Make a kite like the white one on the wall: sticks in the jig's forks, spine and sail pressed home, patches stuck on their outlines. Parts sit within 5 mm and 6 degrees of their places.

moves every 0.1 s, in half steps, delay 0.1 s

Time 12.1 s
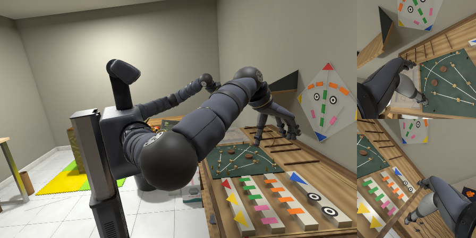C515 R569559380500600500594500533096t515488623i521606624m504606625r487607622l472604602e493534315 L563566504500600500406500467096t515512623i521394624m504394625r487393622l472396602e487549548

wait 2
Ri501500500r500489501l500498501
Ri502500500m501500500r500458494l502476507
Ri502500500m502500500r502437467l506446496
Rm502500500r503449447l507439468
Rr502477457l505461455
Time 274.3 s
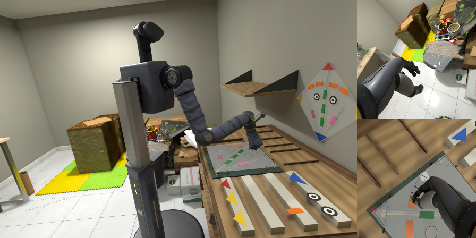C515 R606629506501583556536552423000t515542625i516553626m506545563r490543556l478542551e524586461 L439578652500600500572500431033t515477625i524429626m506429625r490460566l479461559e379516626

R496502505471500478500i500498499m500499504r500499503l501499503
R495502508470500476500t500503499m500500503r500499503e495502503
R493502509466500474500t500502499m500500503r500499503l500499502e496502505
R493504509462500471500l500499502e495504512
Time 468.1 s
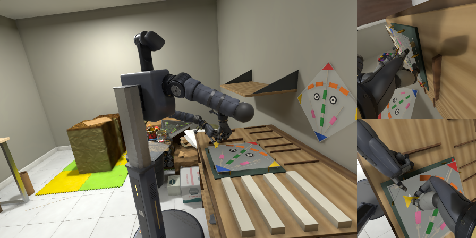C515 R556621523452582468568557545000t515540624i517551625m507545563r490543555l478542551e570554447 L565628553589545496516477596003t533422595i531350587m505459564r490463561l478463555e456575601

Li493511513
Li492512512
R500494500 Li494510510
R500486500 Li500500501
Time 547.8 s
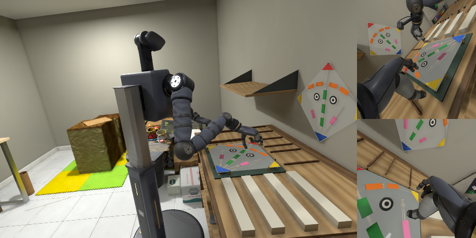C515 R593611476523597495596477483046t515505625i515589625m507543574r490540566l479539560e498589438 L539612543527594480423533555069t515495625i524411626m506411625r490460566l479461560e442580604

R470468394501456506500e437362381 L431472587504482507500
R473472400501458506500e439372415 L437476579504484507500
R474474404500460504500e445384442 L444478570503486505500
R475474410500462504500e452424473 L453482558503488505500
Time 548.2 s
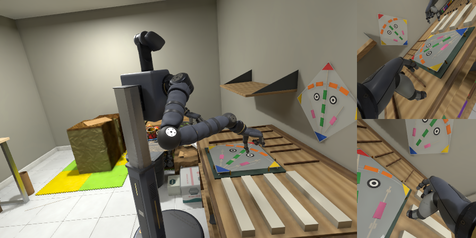C515 R587604454519598502597480515047t515504625i515589626m507543574r490540566l479539560e485562413 L525606561525596486416529545070t515496625i524411626m506411625r490460566l479461560e424576614

R476474416500466504500e453470500 L464486542503490505500
R481478428501470502500e467496510 L479492527
R485484444501474502500e481500507
R491490466501482502500e493504504
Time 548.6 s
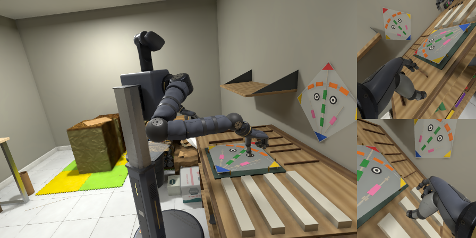C515 R582599436516598506590482539047t515504625i515589626m507543574r490540566l479539560e475552410 L518604569523597489412526541070t515496625i524411626m506411625r490460566l479461560e414571618

Re498502501 L503500501
R499500498
hold
hold
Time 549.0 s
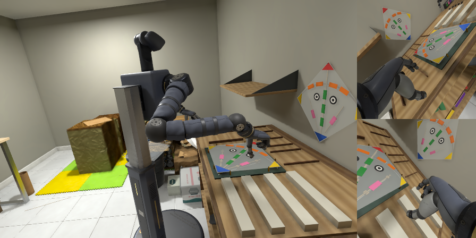C515 R582598434516598507589483542047t515504625i515589626m507543574r490540566l479539560e475552410 L518604569523597489412526541070t515496625i524411626m506411625r490460566l479461560e414571618

hold
hold
hold
hold
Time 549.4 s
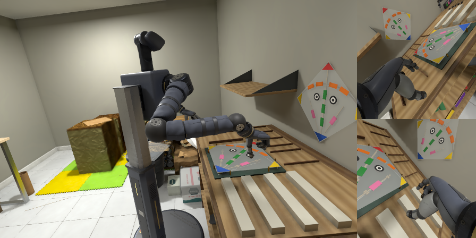C515 R582598434516599507589483542047t515504625i515589626m507543574r490540566l479539560e475552410 L518604569523597489412526541070t515496625i524411626m506411625r490460566l479461560e414571618

hold
hold
hold
hold
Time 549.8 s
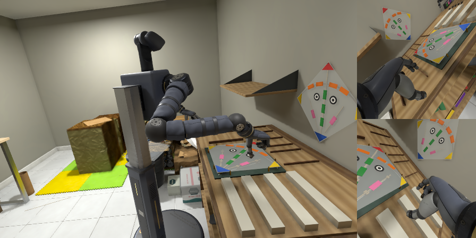C515 R582598434516599507589483542047t515504625i515589626m507543574r490540566l479539560e475552410 L518604569523597489412526541070t515496625i524411626m506411625r490460566l479461560e414571618

done
